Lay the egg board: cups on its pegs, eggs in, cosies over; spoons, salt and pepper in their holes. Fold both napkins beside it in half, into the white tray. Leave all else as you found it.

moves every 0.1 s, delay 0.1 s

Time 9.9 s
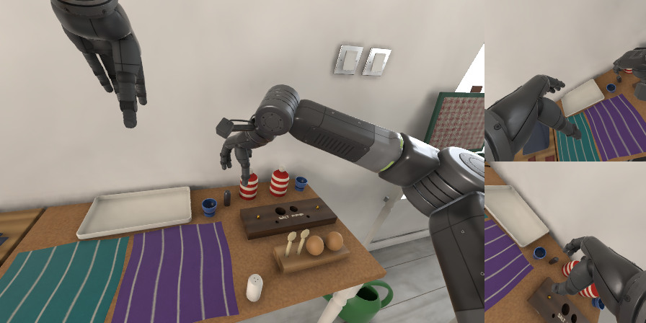C531 R499574358500600500444500583074t515502624i524591626m506592625r490540567l479539559e585542312 L459523327500600500533500405096t515512623i521394624m504394625r487393622l472396602e414510256 E481519

R477520507t500512500i500495500m500494499r500500497l500500498
R476521507t500502500i500499500m500499500r500500499l500499500
R477520508t500497500i500501500l500500501e479506507
R478522507501499500500r500500501e481506506
R481523506
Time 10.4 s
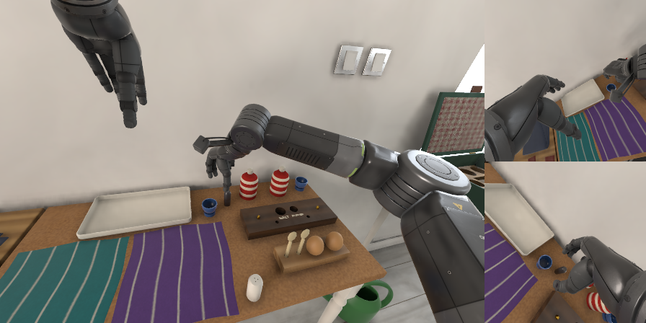C531 R488585362500600500444500583066t515507624i524588626m506589625r490540566l479539559e575545315 L459523327500600500533500405096t515512623i521394624m504394625r487393622l472396602e414510256 E481519

R485527504
R489528503
R494528501
R497527500
R499524499
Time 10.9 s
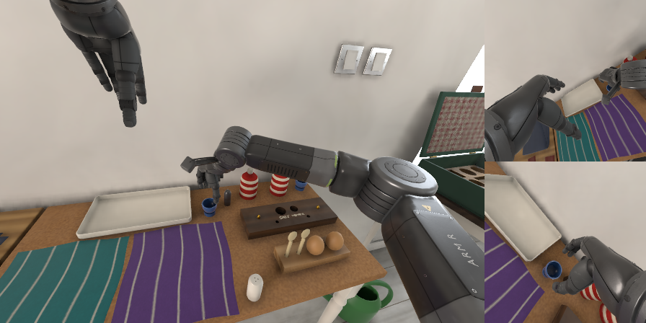C531 R482599364500600500444500583069t515505624i524589626m506589625r490540566l479539560e571552317 L459523327500600500533500405096t515512623i521394624m504394625r487393622l472396602e414510256 E481519

R499519499
R500514499
R500510498
R500505498
hold
